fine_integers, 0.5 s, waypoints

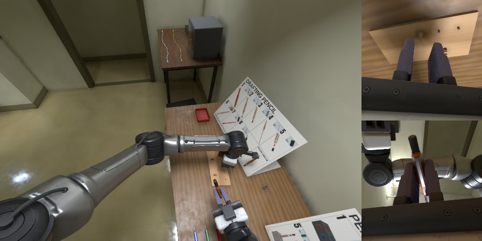R 408 42 176, 55 80 -25, -83 49 -26, 12. L 581 96 70, 0 0 -100, -91 -41 0, 24. Base. Camera 216 52 750, 46 43 -78, 68 -74 0
40785,4239,17580,-10764,15105,4929,1247,58080,9621,6975,-26345,17096,-35,2370,0,0,0

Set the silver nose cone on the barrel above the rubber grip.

40790,4226,17590,-10763,15104,4927,0,58049,10008,2066,-26335,17109,-50,2070,-3,0,-2
